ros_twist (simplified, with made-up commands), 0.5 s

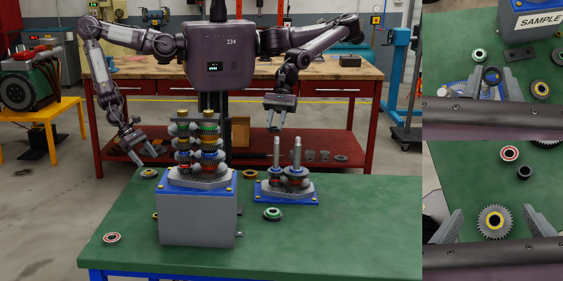R 240 -332 73, 39 53 -75, 80 -59 0, 89. L 489 99 256, 61 -41 -68, -56 -83 0, 28. Base. Camera 1747 -346 719, -92 16 -36, 18 98 -2

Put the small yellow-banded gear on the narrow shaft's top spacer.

right_twist: {linear: {x: 0.001, y: 0.000, z: 0.000}, angular: {x: 0.00, y: 0.00, z: 0.00}}
right_gripper: {position: 0.089}
left_twist: {linear: {x: 0.000, y: 0.018, z: -0.008}, angular: {x: 0.00, y: 0.00, z: -0.01}}
left_gripper: {position: 0.000}
cmd_vel: {linear: {x: 0.000, y: 0.000}, angular: {z: 0.000}}
